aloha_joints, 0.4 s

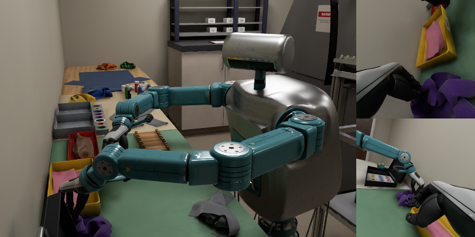R joints 98 31 -83 91 89 -33 22, 601 26 120, -3 53 -85, 73 60 34, 26, tips 15 26 124, 21 67 126, 4 67 125. L joints 103 28 -89 56 92 -44 -26, 754 187 62, 27 11 -96, -66 74 -11, 0, tips 14 -39 125, 22 -48 125, 5 -48 126. Torso joints 192. Base. Camera 701 1020 589, -27 -91 -31, -96 28 0
[1.789, 0.496, -1.554, 0.981, 1.601, -0.774, -0.455, 0.00, 0.014, -0.039, 0.125, 0.022, -0.048, 0.125, 0.005, -0.048, 0.126, 1.712, 0.545, -1.447, 1.593, 1.557, -0.568, 0.392, 0.27, 0.015, 0.026, 0.124, 0.021, 0.067, 0.126, 0.004, 0.067, 0.125, 0.192, 0.000, 0.000, 0.000]

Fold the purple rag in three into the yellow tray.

[1.852, 0.536, -1.535, 1.061, 1.589, -0.845, -0.395, 0.00, 0.017, -0.062, 0.116, 0.019, -0.035, 0.119, 0.005, -0.040, 0.122, 1.712, 0.548, -1.446, 1.597, 1.556, -0.568, 0.393, 0.27, 0.016, 0.026, 0.124, 0.021, 0.067, 0.125, 0.004, 0.067, 0.125, 0.192, 0.000, 0.000, 0.000]
